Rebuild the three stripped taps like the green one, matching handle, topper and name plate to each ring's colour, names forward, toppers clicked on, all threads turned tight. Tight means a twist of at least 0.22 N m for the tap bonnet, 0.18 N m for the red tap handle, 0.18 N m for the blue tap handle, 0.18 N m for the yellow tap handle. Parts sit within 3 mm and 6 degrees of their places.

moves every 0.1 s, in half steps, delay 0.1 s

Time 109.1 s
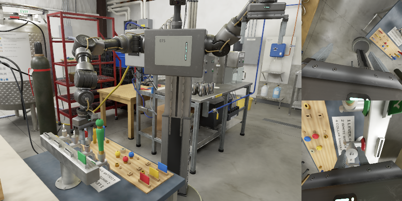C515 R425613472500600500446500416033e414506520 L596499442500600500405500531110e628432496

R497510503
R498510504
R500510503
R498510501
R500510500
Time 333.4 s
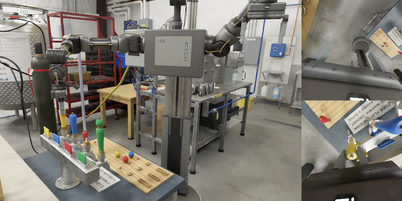C515 R381591514500600500542500409041e381502571 L596499442500600500405500531110e628432496

hold
R500500500500472500500
R500500500500426500500
R500500500500390500500e500488497
R500500500500378500500
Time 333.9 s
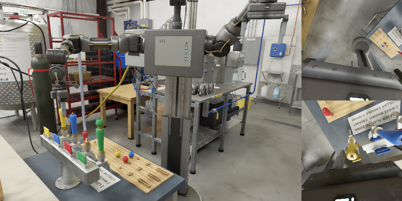C515 R381592514500600500577500436042e381501571 L596499442500600500405500531110e628432496

R500498500500374500500
R500498500500372500500e500486497
R500500500500374500500
R500500500500374500500
R500500500500374500500e502484493
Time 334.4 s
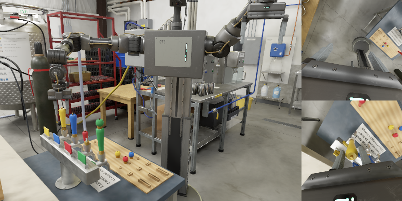C515 R381591514501600500595500532042e381499570 L596499442500600500405500531110e628433496

R500500500498374501500
R502498499498374501500
R501500502500374500500
R500500500500374500500e504482492
R500500500500376500500e502488496
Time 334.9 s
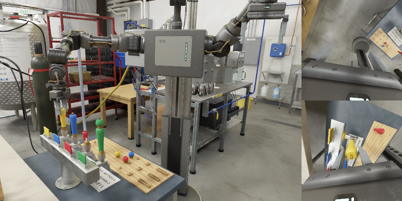C515 R381592514500600500512500599042e382496569 L596499442500600500405500531110e628432496

R500500500500376500500
R500500500500376500500
R500498500498374501500e500504500
R501500502498374501500
R500500503500374500500
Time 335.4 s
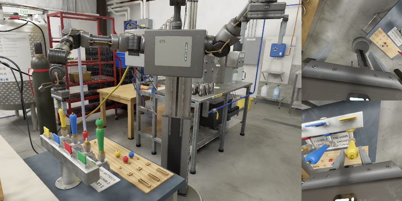C515 R381591514500600500416500555042e382494568 L596499442500600500405500531110e628432496

R500500500500376500500e500502500
R500498497500374500500
R500500500500376500500
R500498500500402500460e498504504
R501500502500448500460
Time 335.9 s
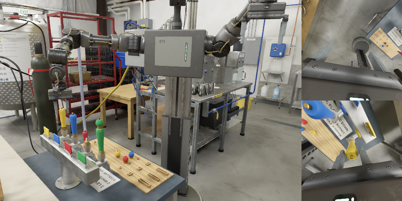C515 R381591514500600500417500445042e382494568 L596499442500600500405500531110e628432496

R500500503500484500460
hold
R500500500500502500490
R500500500500502500490
R500500500500528500490
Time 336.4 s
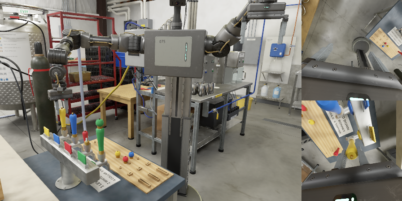C515 R381591514500600500420500439033e382495568 L596499442500600500405500531110e628432496

R500500500500574500500
R500500500500610500500
R500500500500624500500
R500500500500626500500
R500500500500626500500
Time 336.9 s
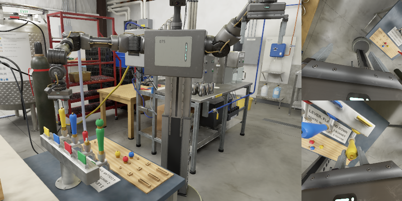C515 R381592514501600500403500524033e381498570 L596499442500600500405500531110e628432496

R500500500501624502500e497506503
R500500500501624502500
R500500500500626500500
R500500500500626500500
R500500500500626500500e500498500
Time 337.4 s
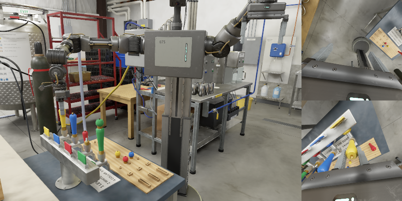C515 R381592514500600500468500595033e381501570 L596499442500600500405500531110e627433496

R500500500500626500500
R500500500500626500500e500498500
R500500500500626500500
R500500500500626500500e499494498
R501500502500626500500
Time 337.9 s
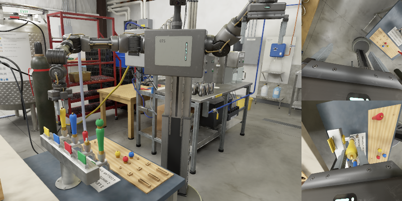C515 R381592514500600500578500562033e381501570 L596499442500600500405500531110e628432496

R501500502500628500500
R501500502500626500500e500498500
R500500500499626498500
R501500502499626498500e500500500 Le500498500
R501500502500626500500
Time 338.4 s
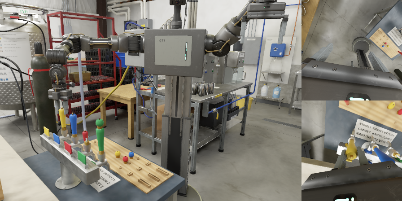C515 R381592514500600500590500456033e381501570 L596499442500600500405500531110e628432496

R501500502500626500500
R501500502499600498500
R501500502499550498500
hold
R500500500500502500500
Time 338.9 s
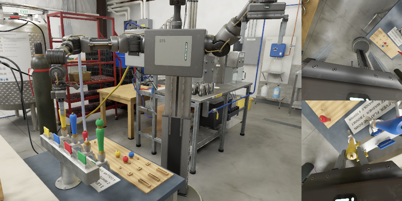C515 R381592514500600500543500410033e381503571 L596499442500600500405500531110e628432496

hold
hold
R501500502500500500510
hold
hold
hold
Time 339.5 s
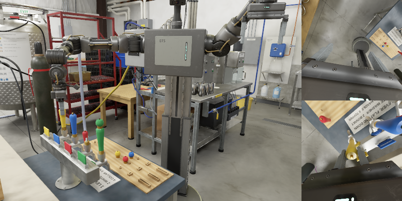C515 R381592514500600500542500409043e381503571 L596499442500600500405500531110e628432496

R500500500500492500500
R500500500500450500500e500490497 Le500502500
R500500500500404500500
R500498497500380500500
R500498500500376500500
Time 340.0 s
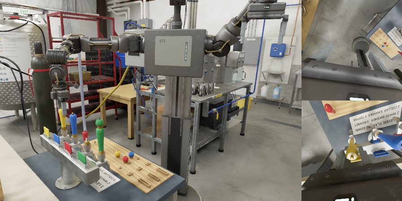C515 R381592514500600500578500437043e381502571 L596499442500600500405500531110e628432496

R500498500500376500500e500484497
R500500500500376500500
R500500500500374500500
R500500500500374500500
R500500500500374500500e502486496
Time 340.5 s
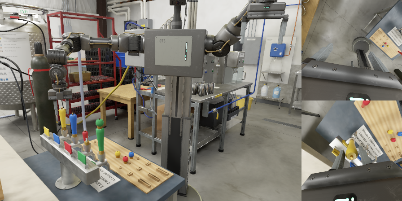C515 R381592514500600500585500552043e381499570 L596499442500600500405500531110e628432496

R500500500500376500500
R500498500500376500500
R500498500500376500500
R501500502500374500500e504484492
R500500500500374500500
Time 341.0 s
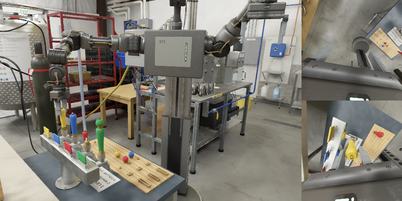C515 R381592514501600500502500600043e382496569 L596499442500600500405500531110e628433496

R500500500498374501500e500494500
R500500500498376501500
R501500502500376500500
R501500502500374500500e500504500
R502498499500374500500
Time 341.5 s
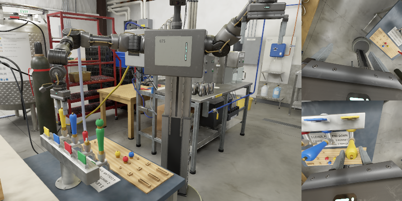C515 R381592514500600500411500546043e382494568 L596499442500600500405500531110e628432496

R500500500500376500500
R500500500500376500500e500500500
R500500500500382500460
R500500500500422500460
R500498500500468500461
